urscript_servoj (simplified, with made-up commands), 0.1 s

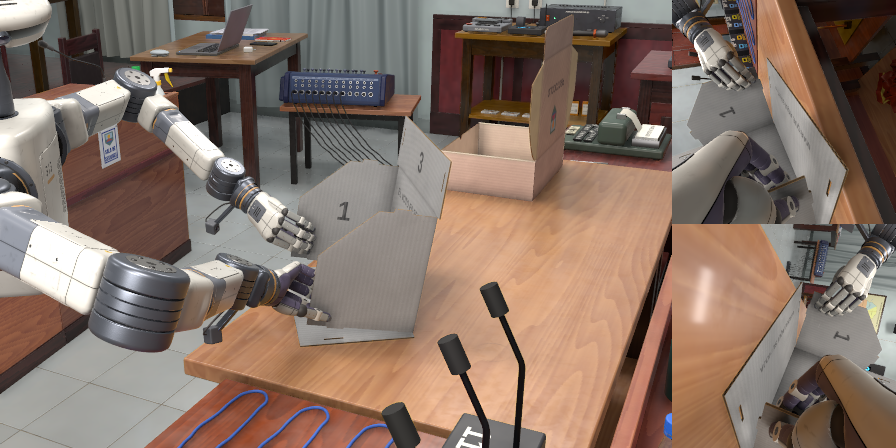R joints 84 50 -110 120 4 -29 14, 560 -86 53, 83 0 -55, -1 100 0, 0, tips 15 40 124, 20 52 125, 5 52 123, -12 53 120, -27 51 109. L joints 97 68 -125 117 -5 -6 19, 563 217 56, 83 -2 -55, 3 100 0, 0, tips 16 -41 123, 19 -53 125, 5 -54 124, -12 -54 120, -27 -53 109. Torso joints 592. Camera 400 -1351 695, 14 93 -35, 99 -15 -1
right: servoj([1.4739, 0.8744, -1.9220, 2.0924, 0.0731, -0.5080, 0.2364])
right: rq_move(255)
right: set_thumb([0.015, 0.040, 0.124])
right: set_index([0.020, 0.052, 0.125])
right: set_middle([0.005, 0.052, 0.123])
right: set_ring([-0.012, 0.053, 0.120])
right: set_little([-0.027, 0.051, 0.109])
left: servoj([1.7012, 1.1786, -2.1756, 2.0347, -0.0884, -0.1115, 0.3377])
left: rq_move(255)
left: set_thumb([0.016, -0.041, 0.123])
left: set_index([0.019, -0.053, 0.125])
left: set_middle([0.005, -0.054, 0.124])
left: set_ring([-0.012, -0.054, 0.120])
left: set_little([-0.027, -0.053, 0.109])
set_torso([0.592])

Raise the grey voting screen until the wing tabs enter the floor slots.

right: servoj([1.4515, 0.8584, -1.9216, 2.0817, 0.0782, -0.5184, 0.2475])
right: set_thumb([0.021, 0.068, 0.110])
right: set_index([0.019, 0.033, 0.116])
right: set_middle([0.005, 0.047, 0.121])
right: set_ring([-0.011, 0.053, 0.120])
right: set_little([-0.027, 0.050, 0.109])
left: servoj([1.6712, 1.1688, -2.1695, 2.0334, -0.0834, -0.1297, 0.3471])
left: set_thumb([0.021, -0.066, 0.112])
left: set_index([0.020, -0.034, 0.116])
left: set_middle([0.005, -0.051, 0.122])
left: set_little([-0.027, -0.052, 0.109])
